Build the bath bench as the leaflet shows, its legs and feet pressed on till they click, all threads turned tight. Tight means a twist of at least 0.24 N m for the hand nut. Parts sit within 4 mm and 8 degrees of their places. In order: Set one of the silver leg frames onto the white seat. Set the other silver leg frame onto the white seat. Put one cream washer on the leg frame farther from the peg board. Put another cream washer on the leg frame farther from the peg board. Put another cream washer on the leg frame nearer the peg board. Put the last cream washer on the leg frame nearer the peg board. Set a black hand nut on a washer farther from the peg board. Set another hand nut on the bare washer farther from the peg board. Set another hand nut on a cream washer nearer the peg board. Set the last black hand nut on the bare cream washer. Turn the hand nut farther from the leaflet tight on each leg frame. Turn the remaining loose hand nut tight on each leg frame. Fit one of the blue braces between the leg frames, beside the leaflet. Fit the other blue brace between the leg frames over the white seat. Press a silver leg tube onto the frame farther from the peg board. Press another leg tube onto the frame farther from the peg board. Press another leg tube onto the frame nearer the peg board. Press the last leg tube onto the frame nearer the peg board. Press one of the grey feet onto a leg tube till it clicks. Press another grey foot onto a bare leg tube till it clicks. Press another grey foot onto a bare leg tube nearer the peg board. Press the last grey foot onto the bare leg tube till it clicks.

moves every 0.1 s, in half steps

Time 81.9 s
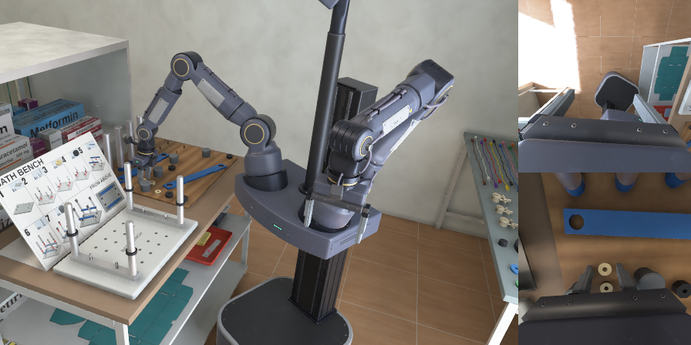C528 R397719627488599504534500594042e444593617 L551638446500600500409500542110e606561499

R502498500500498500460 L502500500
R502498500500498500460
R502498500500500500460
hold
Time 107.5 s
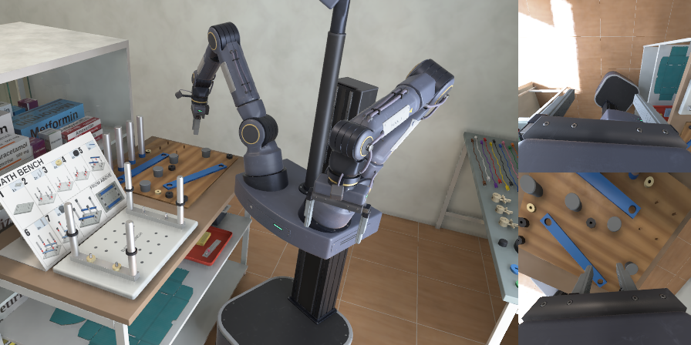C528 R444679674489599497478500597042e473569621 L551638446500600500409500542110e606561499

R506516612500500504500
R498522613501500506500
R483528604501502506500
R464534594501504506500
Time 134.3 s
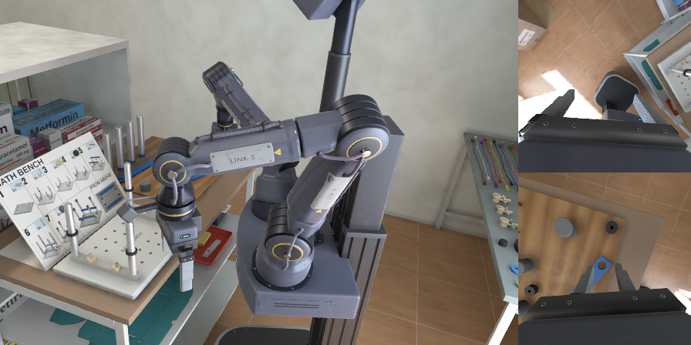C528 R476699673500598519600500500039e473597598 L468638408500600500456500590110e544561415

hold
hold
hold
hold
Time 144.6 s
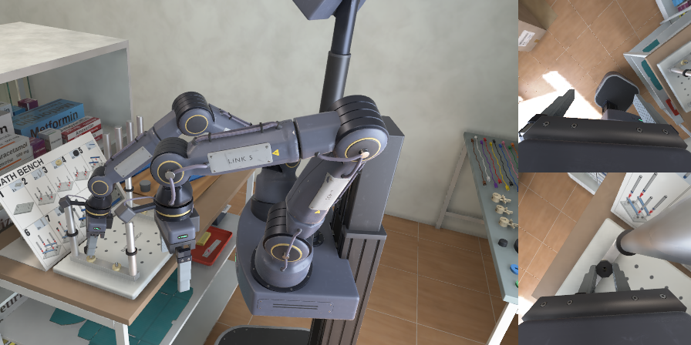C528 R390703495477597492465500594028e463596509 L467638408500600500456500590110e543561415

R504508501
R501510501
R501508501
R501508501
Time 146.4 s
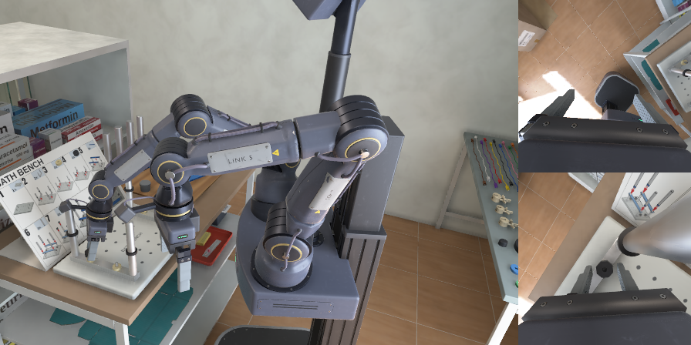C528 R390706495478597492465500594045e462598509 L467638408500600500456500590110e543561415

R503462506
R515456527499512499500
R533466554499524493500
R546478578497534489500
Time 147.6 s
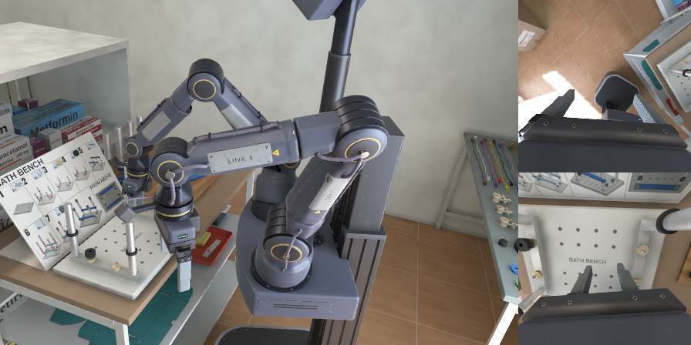C528 R414696541493600495524506597045e469578530 L467638408500600500456500590110e543562415

R551502601500532489500
R553506602499532490500
R554510601497532489500
R554516601497532489500e485510548
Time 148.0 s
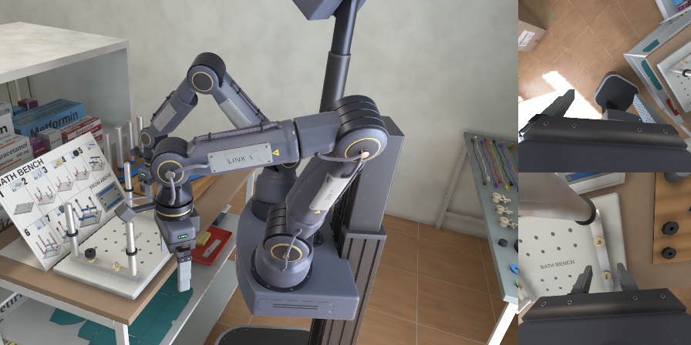C528 R425697561499600495546505589045e468577541 L467638408500600500456500590110e543562415

R554520601497534489500e481516546
R551524592499532490500
R549526584499530490500
R543526573499524493500
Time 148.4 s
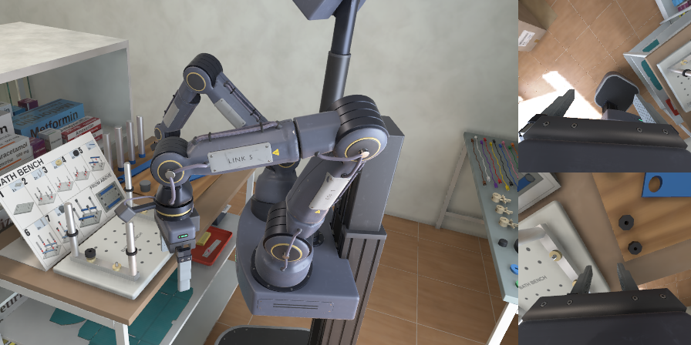C528 R435702581506600493565502576045e464581551 L467638408500600500456500590110e543561415

R536522560500518494500
R528516546499512496500
R521512536500508497500
R518508530
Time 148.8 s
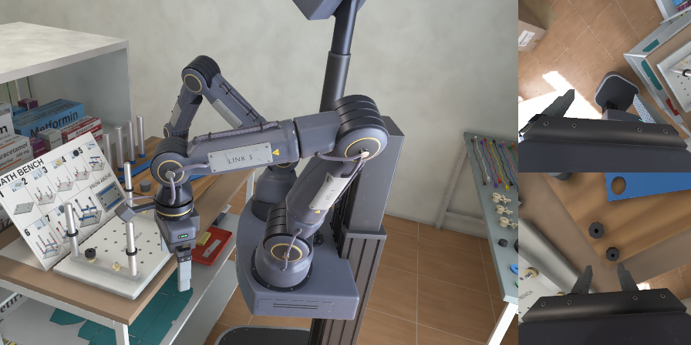C528 R441706591508599491573500568045e462584559 L467638409500600500456500590110e543561415

R514504523
R510500516500500500500
hold
hold
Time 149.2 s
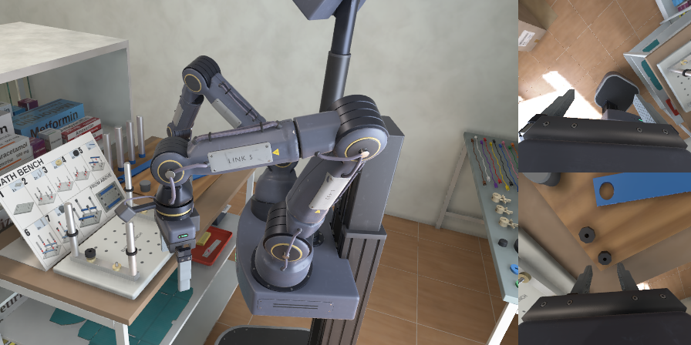C528 R443707595508599491573500568045e462585561 L467638409500600500456500590110e543561415

R501500499
hold
R501518501
R503542506500502500500
R503554506
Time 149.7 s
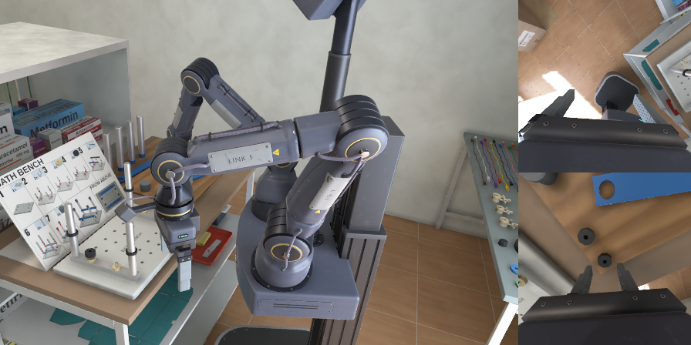C528 R443711595508599491574500568045e460588563 L467638408500600500456500590110e543561415

R501550504
R501530501
R503512500
hold
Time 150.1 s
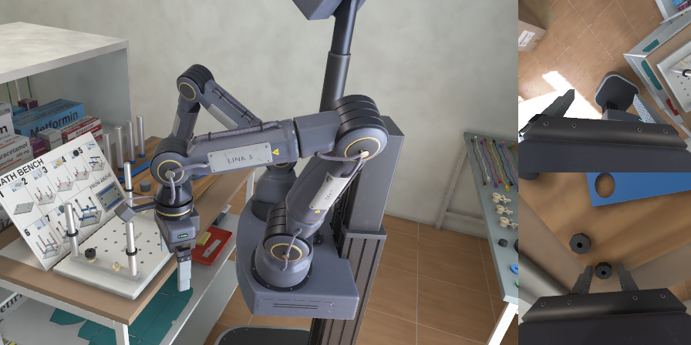C528 R443718596508599491574500567045e458593565 L467638409500600500456500590110e543561415

hold
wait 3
R500498497
hold
hold
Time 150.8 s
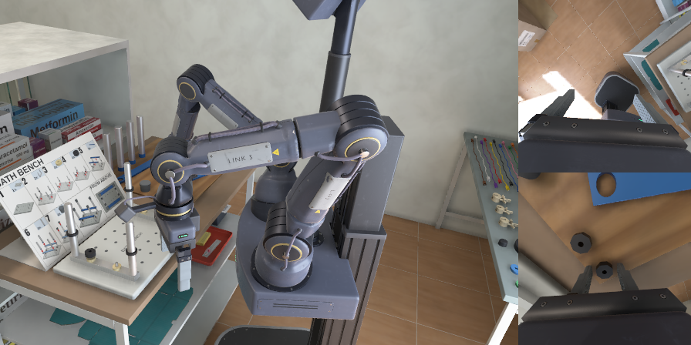C528 R443718595508599491574500568045e458592565 L467638409500600500456500590110e543561415

hold
R501500501500500500460
R501500501500500500460
R503500500500500500460
R501498499500500500460
hold
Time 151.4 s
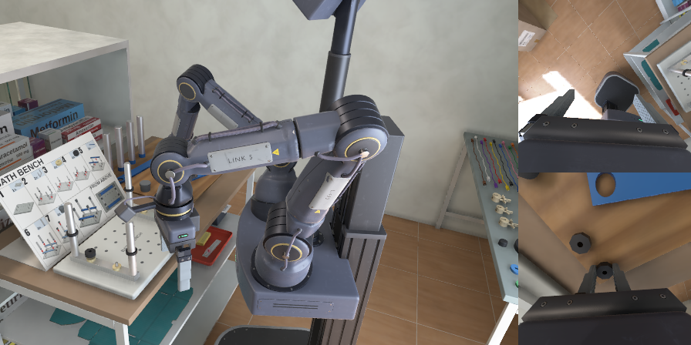C528 R443718595509599491574500567029e457593565 L467638409500600500456500590110e543561415

hold
R501492501
R503476500
R500462492500494500500
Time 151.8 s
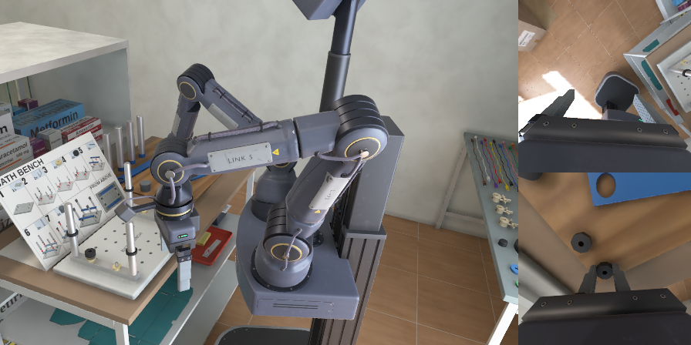C528 R443716595509599491574500568028e458591564 L467638409500600500456500590110e543561415

R499456470500482500500e516466465
R493456448500470500500e517464452
R485458431500464500500e519464445
R474460422500462500500e518470441
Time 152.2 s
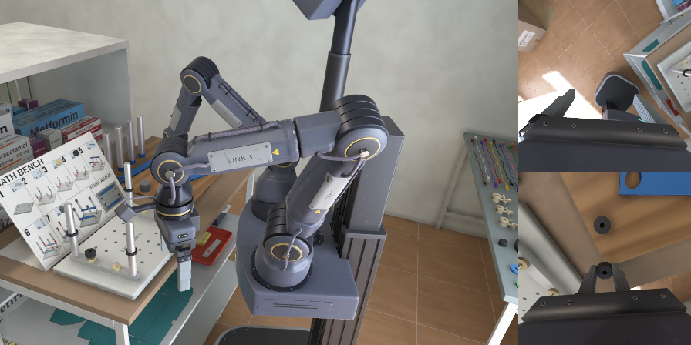C528 R442708588509599493563500578028e462584556 L467638409500600500456500590110e543561415

R466464413500464500500e515476435
R461468409500468500500e513484436
R456472406500472500500e509490438
R451476408499474501500e506498441
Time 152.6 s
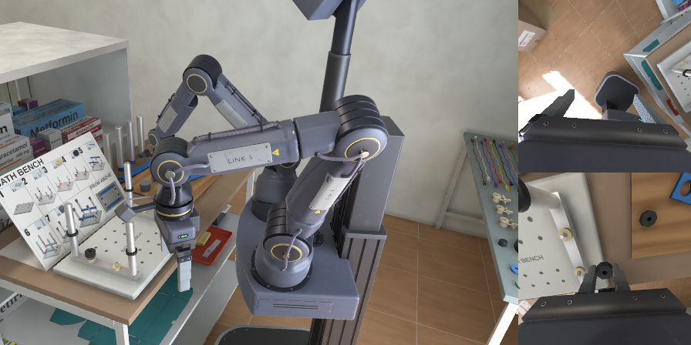C528 R433701568511599496540499592028e465580543 L467638408500600500456500590110e543561415

R447480406499478501500
R447486406499482499500
R449488405500482500500
R452492405500482500500
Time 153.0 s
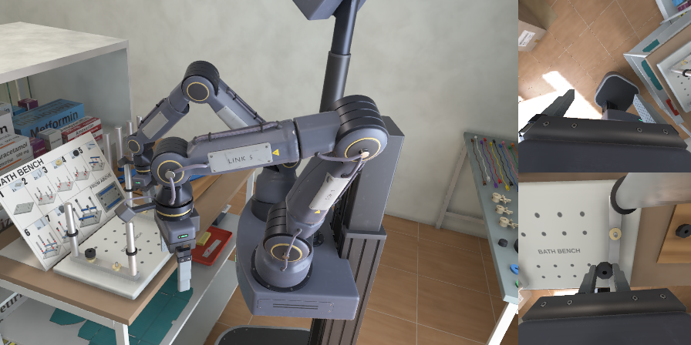C528 R422697548512599497526499597028e465582531 L467638408500600500456500590110e543561415

R453494406499482501500
R454496402499482501500
R460498399499478501500
R467500398500476500500e495532446
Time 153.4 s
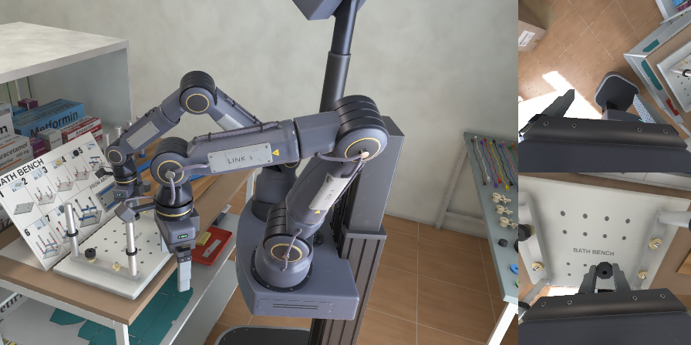C528 R413697528512599499512500599028e464587521 L467638408500600500456500590110e543561415

R473502398500472500500e498534446
R480504397500468500500e499532450
R490504401499464501500e503528458
R498502407499462501500e506522460
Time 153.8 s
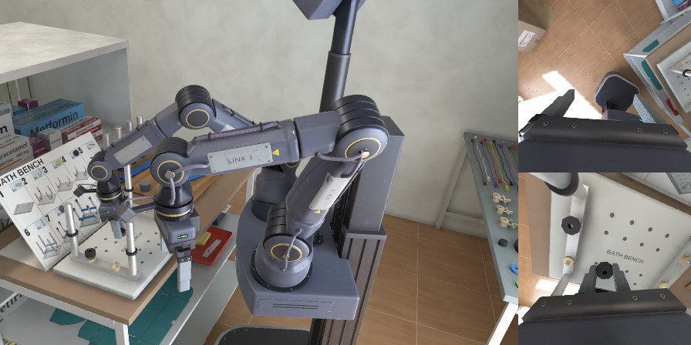C528 R408698506512599502490499599028e464593511 L467638408500600500456500590110e543561415

R505502417499462501500e509520463
R511502428500464500500
R516504437500464500500
R516508451499470499500
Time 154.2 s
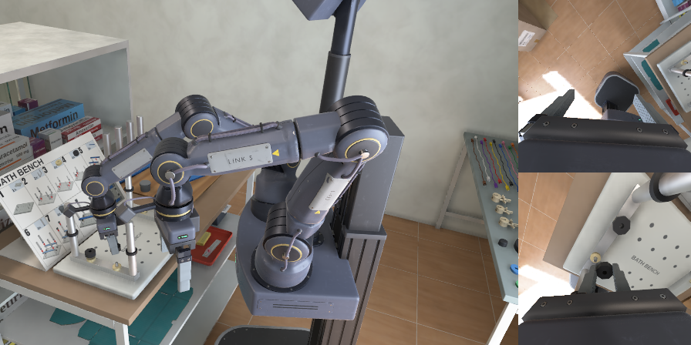C528 R410698490511599505464499593028e466596504 L467638408500600500456500590110e543562415

R510516476
R503522494499496501500
R501518501499500501500
R503512503
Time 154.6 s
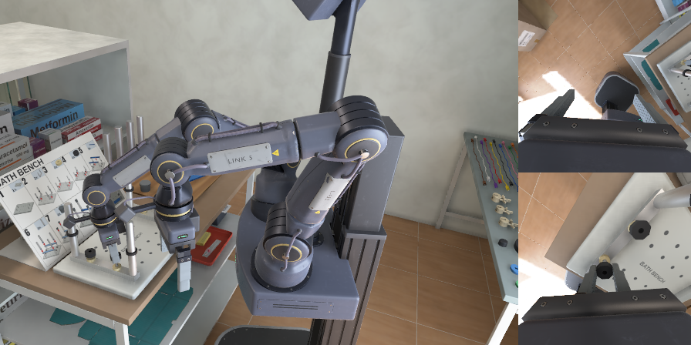C528 R411702487511599505457500590028e466599502 L467638408500600500456500590110e543562415

hold
R501502501
hold
hold
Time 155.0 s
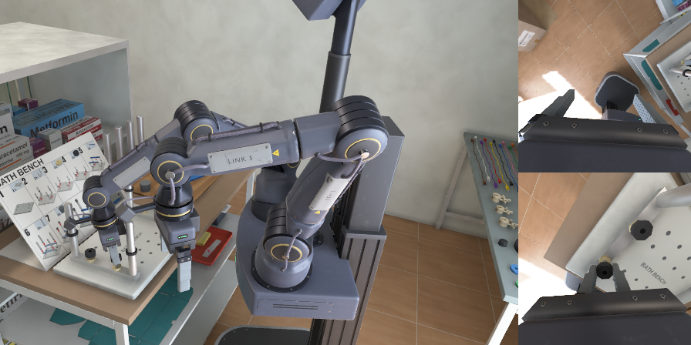C528 R411703487511599505457500590028e466599502 L467638408500600500456500590110e543562415

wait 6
R500500503
R500502503
R500506503
R501508501
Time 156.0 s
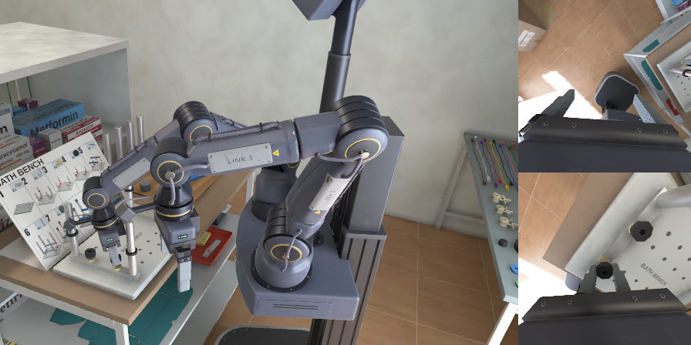C528 R411704487511599505457500590028e465600502 L467638408500600500456500590110e543562415

R503508503
R504508501
R501510501
R501510501
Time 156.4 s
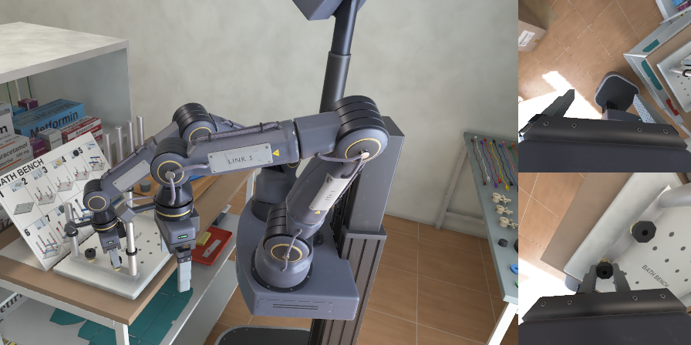C528 R411706487511599505457500590028e465601502 L467638408500600500456500590110e543562415

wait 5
R503500503
hold
hold
R503500503500500500517
hold
hold
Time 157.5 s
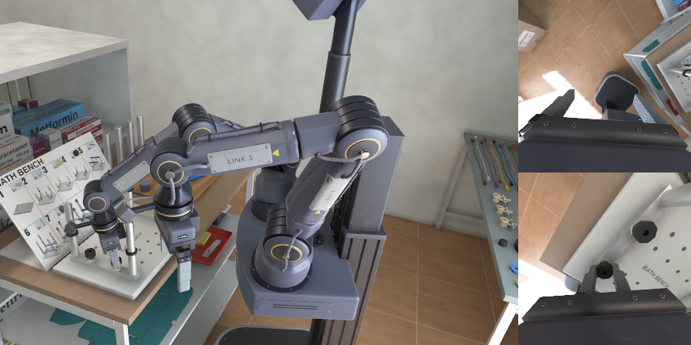C528 R411707487511599505457500590031e465601502 L467638408500600500456500590110e543562415

hold
hold
hold
R500492500
R501474501
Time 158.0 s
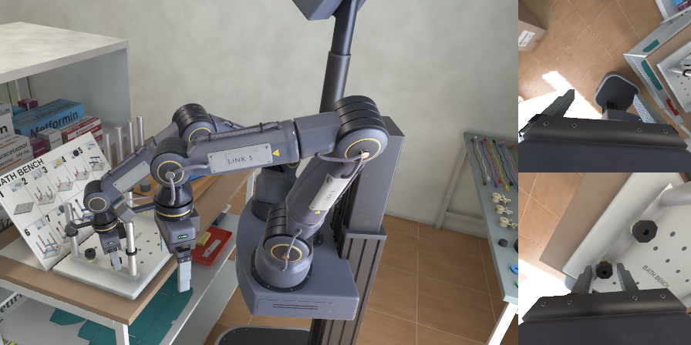C528 R411707487511599505457500590045e465601502 L467638408500600500456500590110e543562415

R501458504500504503500
R498458516501518504500
R494470534500532506500
R491478559501538507500
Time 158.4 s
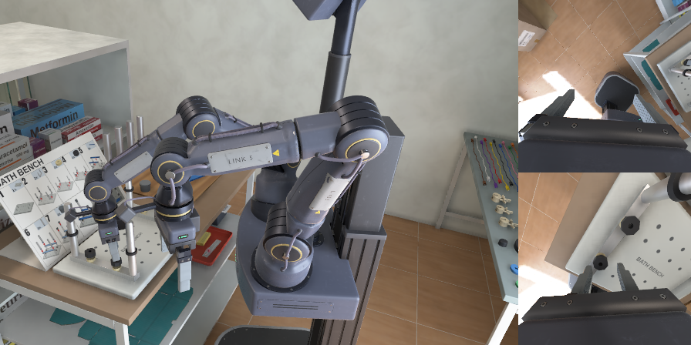C528 R410699490509599505468499595045e467596503 L467638408500600500456500590110e543562415

R493480585501536507500e507470524
R500484603501532507500
R507488610501528507500
R514492612500524506500
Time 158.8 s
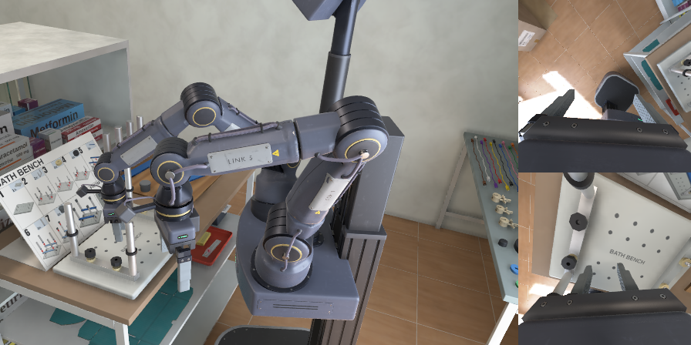C528 R410696510505600504492497600045e468589510 L467638408500600500456500590110e543562415

R519494611501520504500
R526496615501518504500
R529496609500514503500
R531496609500514503500e499476548
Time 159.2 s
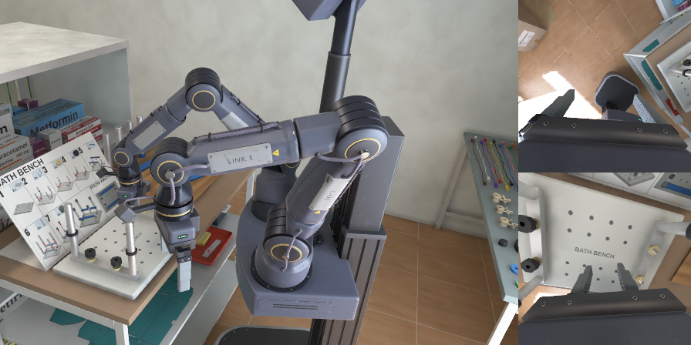C528 R414696532503600503504497600045e468582522 L467638408500600500456500590110e543562415

R536498611501514501500
R538500605503512503500
R540502606501510501500
R543502607500510503500
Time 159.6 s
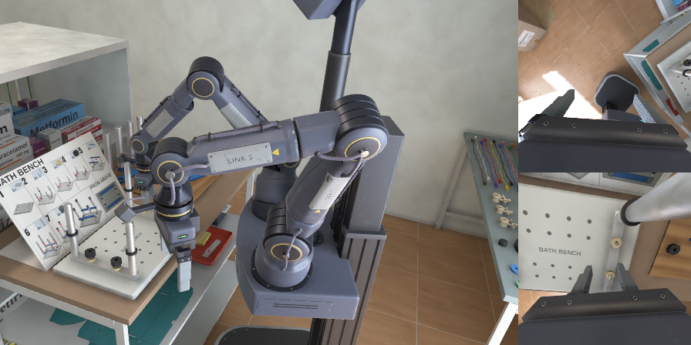C528 R421696554501600504513496599045e468578533 L467638408500600500456500590110e543561415

R544502608500510503500
R546502604501510501500
R547502602501508501500
R547504602501508501500
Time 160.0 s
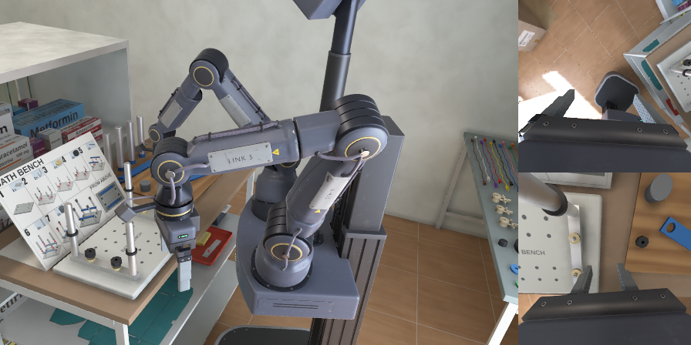C528 R430696576500600504520496598045e470575547 L467638408500600500456500590110e543561415

R550504605501508501500e509500564
R550504602501508501500e509502561
R553504602500508503500e512502567
R551504598500506503500e513504568
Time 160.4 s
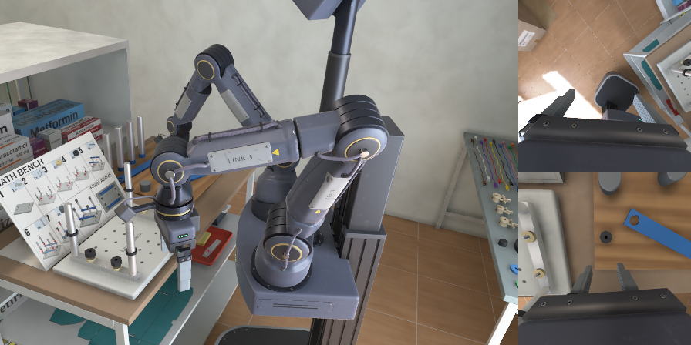C528 R439697595499600504525496597045e472575561 L467638409500600500456500590110e543561415

R551506601501506501500e515508569
R550506600501506501500e516512565
R550506600500508500500
R553506600500508500500
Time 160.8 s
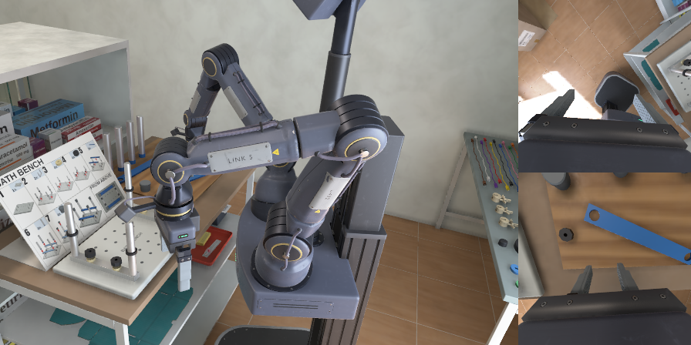C528 R451699618498600504530497595045e475577575 L467638409500600500456500590110e543561415

R553506600501506501500
R553506600501506501500
R550506600500508503500
R548508601500510503500
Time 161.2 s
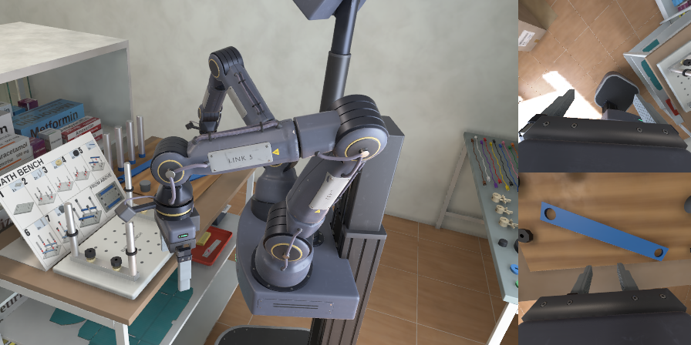C528 R461701639498600504535497594045e479582588 L467638409500600500456500590110e543561415

R548508604501510501500
R546508601501510501500
R544508602501512504500
R541510605501514504500e514554557
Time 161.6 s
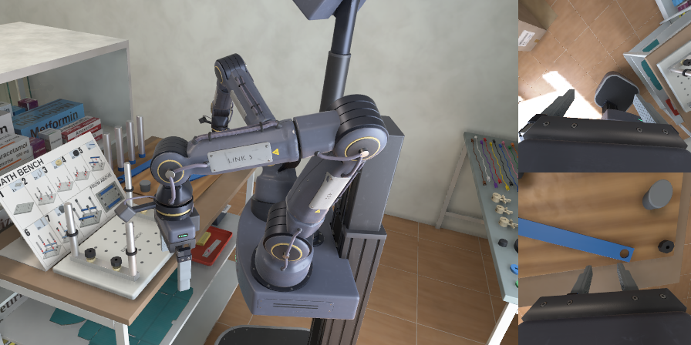C528 R471703660496600505542497591045e483591601 L467638409500600500456500590110e543561415

R539510602501516504500e511560554
R533510599501520504500
R529510592503524506500
R522508579503524506500
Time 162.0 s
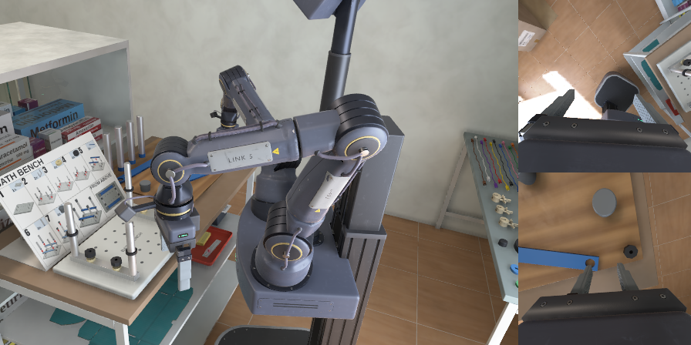C528 R478705681494600506555498584045e486604612 L467638409500600500456500590110e543561415

R518506564503522506500
R514502548503520506500
R512502538501518504500
R511502531501516504500
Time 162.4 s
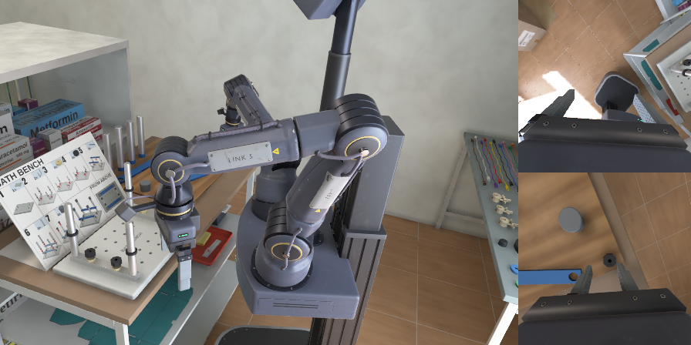C528 R481706692492599508566500575045e490613618 L467638409500600500456500590110e543561415

R510502524501512501500
R506498511501506501500
hold
hold
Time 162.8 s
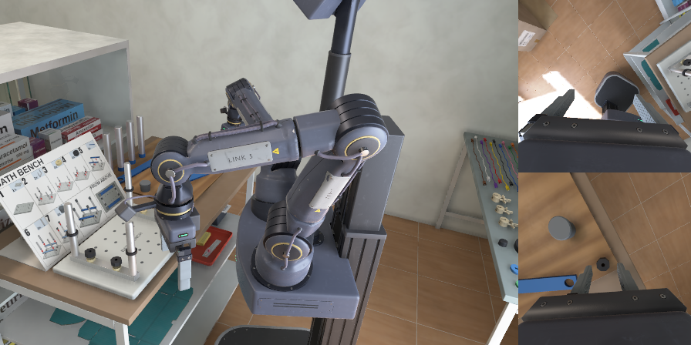C528 R482707696491599508570500571045e491616620 L467638409500600500456500590110e543561415

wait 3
R500496497
hold
R500496497
hold
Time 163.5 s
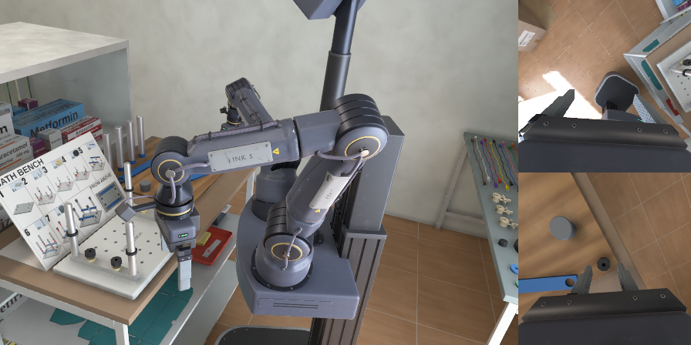C528 R481707695491599509570500571045e491615620 L467638409500600500456500590110e543561415

hold
R503522494500502500500
R503546492500504500500
R503558492
R501544496
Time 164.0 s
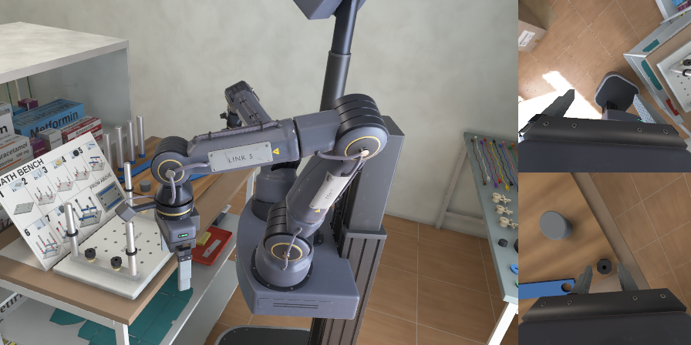C528 R482714694491599509572500570045e491619620 L467638409500600500456500590110e543561415

R501526496
hold
R501498499
hold
R501498499500500500460
R501498499500500500460
